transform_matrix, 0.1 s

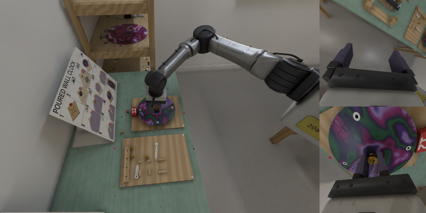R 358 -588 48, 0 0 -100, 75 -66 0, 24. L 467 191 274, 43 -39 -81, -35 -90 25, 94. Base. Camera 659 -209 659, -40 -47 -79, -76 64 1
right matrix: 0.664 0.748 0.002 0.358 0.748 -0.664 0.005 -0.588 0.005 -0.001 -1.000 0.048; gripper: 0.024
left matrix: 0.829 -0.352 0.434 0.467 -0.177 -0.902 -0.394 0.191 0.530 0.250 -0.810 0.274; gripper: 0.094
base: 0.000 0.000 0.000

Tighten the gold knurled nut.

right matrix: 0.900 0.437 0.004 0.358 0.437 -0.900 -0.001 -0.589 0.003 0.003 -1.000 0.047; gripper: 0.036
left matrix: 0.829 -0.352 0.434 0.467 -0.176 -0.902 -0.395 0.191 0.530 0.251 -0.810 0.274
